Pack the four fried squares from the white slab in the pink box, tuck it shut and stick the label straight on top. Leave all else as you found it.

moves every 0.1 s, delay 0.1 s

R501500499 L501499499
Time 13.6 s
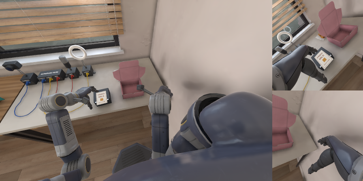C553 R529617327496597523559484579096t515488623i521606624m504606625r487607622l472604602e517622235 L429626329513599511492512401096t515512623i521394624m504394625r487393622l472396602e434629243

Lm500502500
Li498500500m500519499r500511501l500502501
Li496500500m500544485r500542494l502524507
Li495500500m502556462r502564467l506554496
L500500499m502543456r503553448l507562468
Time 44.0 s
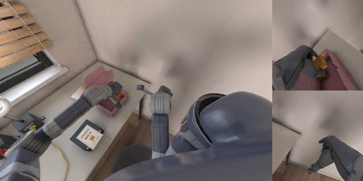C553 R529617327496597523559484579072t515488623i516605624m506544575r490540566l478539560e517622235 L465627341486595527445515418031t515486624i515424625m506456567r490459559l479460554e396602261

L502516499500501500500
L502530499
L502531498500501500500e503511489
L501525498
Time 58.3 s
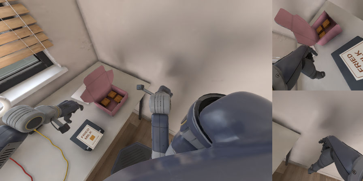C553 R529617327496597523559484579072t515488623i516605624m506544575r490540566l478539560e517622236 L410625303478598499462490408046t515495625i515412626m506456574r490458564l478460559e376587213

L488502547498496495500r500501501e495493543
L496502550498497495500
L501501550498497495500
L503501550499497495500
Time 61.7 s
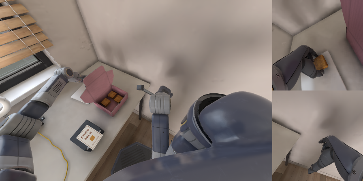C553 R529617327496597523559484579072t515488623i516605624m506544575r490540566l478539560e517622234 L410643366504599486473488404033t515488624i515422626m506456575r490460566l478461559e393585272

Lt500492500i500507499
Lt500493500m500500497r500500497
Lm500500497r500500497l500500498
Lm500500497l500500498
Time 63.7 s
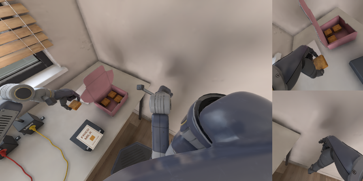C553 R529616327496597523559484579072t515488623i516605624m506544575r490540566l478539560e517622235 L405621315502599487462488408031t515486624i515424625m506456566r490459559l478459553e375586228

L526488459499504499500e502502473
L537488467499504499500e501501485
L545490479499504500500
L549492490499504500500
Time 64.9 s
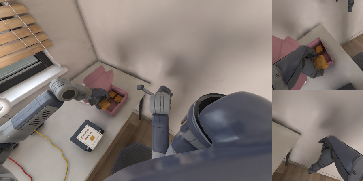C553 R529617327496597523559484579072t515488623i516605624m506544575r490540566l478539560e517622235 L451621319500599485449487415031t515486624i515424625m506456566r490459559l478459553e380586252

L514515521
L505505507
L500500500
hold
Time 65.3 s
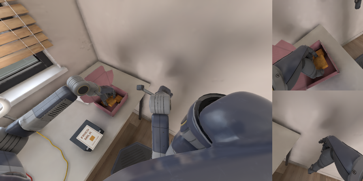C553 R529617327496597523559484579072t515488623i516605624m506544575r490540566l478539560e517622234 L456627326499599486447487416031t515486624i515424625m506456566r490459559l478459553e386587260

hold
hold
L500516499
L500531499500501500500
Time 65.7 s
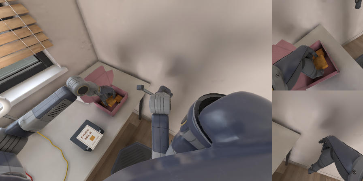C553 R529617327496597523559484579072t515488623i516605624m506544575r490540566l478539560e517622235 L456627327500599486447488416031t515486624i515424625m506456566r490459559l478459553e386588260

L500532498
L499526499e502510494
L500521499
L501517499t499496500i501505500
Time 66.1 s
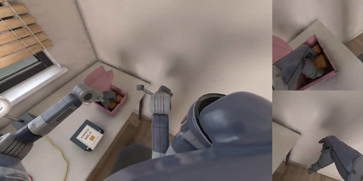C553 R529617327496597523559484579072t515488623i516605624m506544575r490540566l478539560e517622235 L455641327500599486447488416031t515486624i515424625m506456566r490459559l478459553e387594257

L501509499t500499500i500502500
Lt500501500i500499500
Lt501502500i500497500
hold
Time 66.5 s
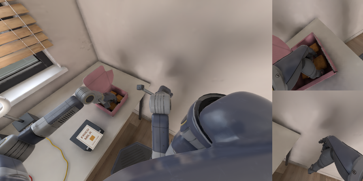C553 R529617327496597523559484579072t515488623i516605624m506544575r490540566l478539560e517622235 L455644326500599486447488416033t515487624i515423625m506456566r490459559l478459553e388596256

hold
Lt500501500
Li500499500
Lt500502500
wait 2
L500488499
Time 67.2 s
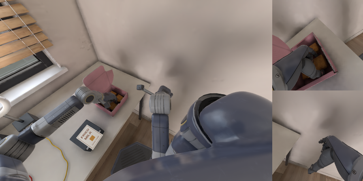C553 R529617327496597523559484579072t515488623i516605624m506544575r490540566l478539560e517622235 L455644326500599486447488416035t515488625i515421625m506456566r490459559l478459553e388596256

L500474499
L499463498e493482507
L497459495501498500500t500496500i500501500m500500508r500501507l501502506e491481504
L490463486504494501500t500495500i500504500r500501506e487487489
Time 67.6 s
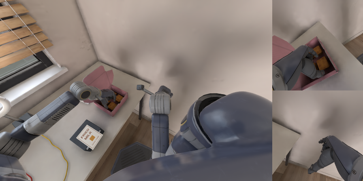C553 R529617327496597523559484579072t515488623i516605624m506544575r490540566l478539560e517622235 L455632326500599486447488416036t515490625i515420625m506456566r490459559l478459553e386591257

L482470478506490501500t500497500i500503500m500500507r500501506e484494474
L477476473507487501500i500501500
L476480471508486502500t500495500i500504500m500500499r500499500l500500499
L476482471508487502500t500497500i500503500m500500501r500500501l500500501
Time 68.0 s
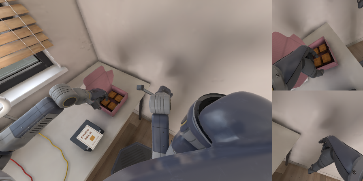C553 R529617327496597523559484579072t515488623i516605624m506544575r490540566l478539560e518622235 L447620317500600496461496408031t515486625i515423625m506457574r490460566l479461559e380588248

L478483474507488501500t500495500i500503500
L487489484504492501500t500498500i500502500m500500501r500500501l500500501
Lt500494499i500506499m500500498r500500498l500500498
L501499500t500499500i500502500m500500499r500500499l500500499
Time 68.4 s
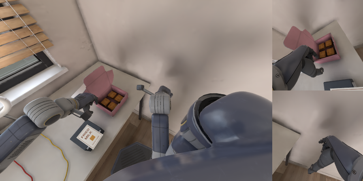C553 R529617327496597523559484579072t515488623i516605624m506544575r490540566l478539560e518622235 L439614309498600505475504403025t515481625i515427625m506457574r490460567l479461560e377590233

Lt500499500i500499500m500500501
Lm500500501r500500501l501500501
hold
hold
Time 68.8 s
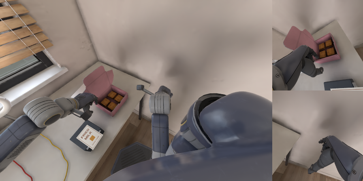C553 R529617327496597523559484579072t515488623i516605624m506544575r490540566l478539560e517622235 L439614309498600504475504403023t515480624i515427625m506457574r490460566l479461559e377590233

hold
Re505505505
Re517511511
Re526514516
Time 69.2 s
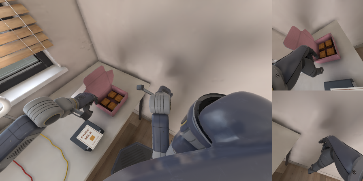C553 R529617327496597523559484579072t515488623i516605624m506544575r490540566l478539560e518623236 L439614309498600504475504403023t515480624i515427625m506457574r490460566l479461560e377590233

Re528513518
Re526511518
Re522508516
hold
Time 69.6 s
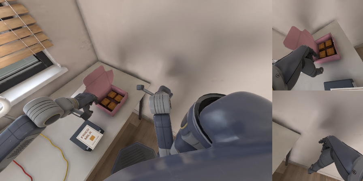C553 R529617327496597523559484579072t515488623i516605624m506544575r490540566l478539560e529628242 L439614309498600504475503403023t515480624i515427625m506457574r490460566l479461560e377590233

hold
hold
B499500501
B493500509
B481501526
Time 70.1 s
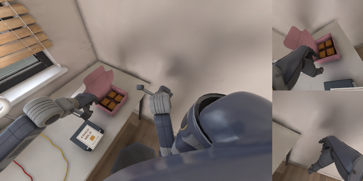C553 R529617327496597522559484579072t515488623i516605624m506544575r490540566l478539560e532629244 L439614309498600504475503403023t515480624i515427625m506457574r490460566l479461560e377590233

B468502543
B459502554
B457502557
B461502551
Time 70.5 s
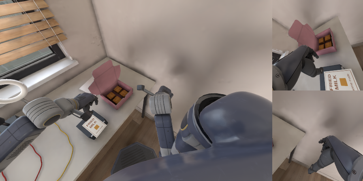C554 R530616326496597522559484579072t515488623i516605624m506544575r490540566l478539560e533629242 L439614308498600504475503403023t515480624i515427625m506457574r490460566l479461560e377590232

B471501538
B486500519
hold
hold
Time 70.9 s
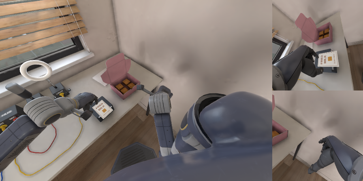C553 R529616328496597523559484579072t515488623i516605624m506544575r490540566l478539560e532629247 L439614310498600505475504403023t515480624i515427625m506457574r490460566l479461560e376590236

hold
hold
hold
hold
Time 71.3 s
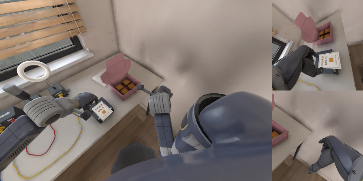C554 R529617327496597522559484579072t515488623i516605624m506544575r490540566l478539560e533629244 L439615308498600504475503403023t515480624i515427625m506457574r490460566l479461560e377590232

hold
hold
hold
R495498514502492500500t500502500i500499500 L500498507503497500500
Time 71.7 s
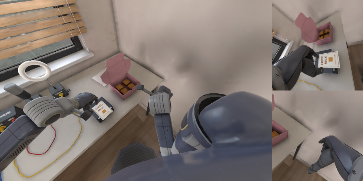C553 R529617327496597523559484579072t515488623i516605624m506544575r490540566l478539560e532629244 L439614309498600504475503403023t515480624i515427625m506457574r490460566l479461560e377590233

R488497529505485500500t500510501i499491501 L499497515505493500500
R486498536506482499500t500512501i499489501 L498498519506492501500
R486497537506482499500t500515501i500484501 L498498519506492501500
R486496537506482500500t500514500i500486500 L498498519506492500500
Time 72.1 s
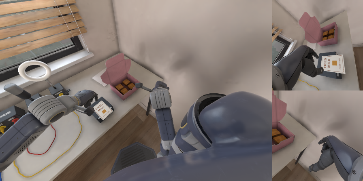C553 R525616338492596527544479588060t515496624i515597625m506544575r490540566l478539560e537632253 L438614315497599510483509402023t515480624i515427625m506457574r490460566l479461560e378591236

R486496536506482500500t500513500i500487500 L498498518507492500500
R485496536506482500500t500514500i500488500 L498498518507492501500
R485496536506482500500t500505500i500496500l501500499e531494532 L498498518506492501500e505502512
R486497537506481500500t500516498i501485498m500500497r500501498l501500498 L498498518506492501500
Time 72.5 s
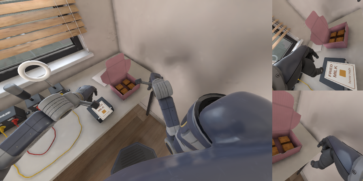C553 R518615354486594531519471594036t515512624i515581625m506544575r490540566l478539560e549632268 L437613323495598519495518402023t515480624i515427625m506457574r490460566l479461560e380594241

R486498537506481499500t500502500i500495500m500500499r500501500l500500499 L498498519507493501500
R485497537506482500500t500502500 L498498518507493500500
R484496536506482500500t500504500i500495500r500500501 L497498518506492500500
R485496536506482500500t501520496i502481496m500500498r500500497l501501498 L497498518506492501500
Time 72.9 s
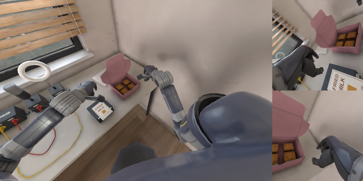C553 R511614370478592533492464593024t515520624i515573625m506544573r490541566l478539559e561628281 L435612332491596527506527404023t515480624i515427625m506457574r490460566l479461560e383596245

R485497536506482500500t500504500i500495500m500500501r500499500l501500500e522481531 L498497518506492501500
R485497536506482500500t500495501i499507501r500500501 L498497518506492500500e507502514
R484496535507481500500t499488502r500500502 L498498518507492500500e507501513
R483496534507481500500l500500501 L497498518507492501500e509502513
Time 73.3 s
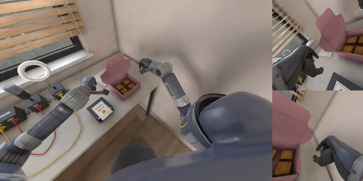C553 R504613386470589533468458585013t515527623i516566625m506544574r490540565l479539559e571619295 L434611341487593534517535408023t515480624i515427625m506457574r490460566l479461560e387597251

R483497533506482500500 L497498518506492501500
R482497531506482500500 L497498518506492500500
R480496528506482500500 L498498518507492500500
R478496525506483500500 L497498518507492501500
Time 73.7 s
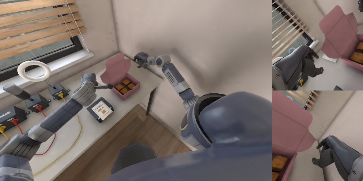C553 R497611401461587531446451569023t515520624i515573625m506544574r490540566l479539560e574608309 L432611349482590540528544415023t515480624i515427625m506457574r490460566l479461560e391599257

R476496522506483500500 L497498518506493501500
R475496520506482499500 L497498518506493500500
R477496517506483499500 L498498517506493500500e509497514
R485497509504490500500 L499499510504495500500
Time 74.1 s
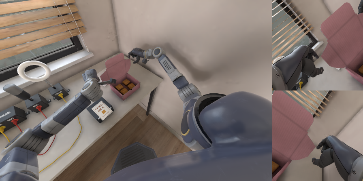C553 R487610411454585526430447548024t515520624i515573625m506544574r490540566l479539560e566599321 L431610358476586546537552423023t515480624i515427625m506457574r490460566l479461560e396600262

hold
R500498498 L500498498
R500499498501500500500
hold
